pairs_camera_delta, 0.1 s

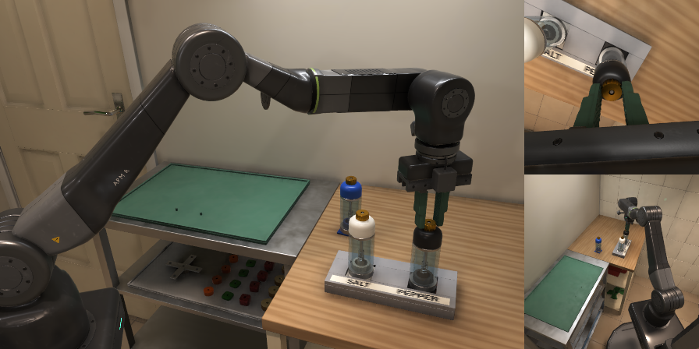R 300 80 794, 7 90 42, 99 -12 8, 23. Base. Camera 603, -7 -90 -43

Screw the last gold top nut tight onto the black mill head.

position x=-1 y=+4 z=+2 rotation rx=+1.9 ry=+24.1 rz=+11.4 grip=-23 | base forward=+0 left=+0 turn_left=+0.0
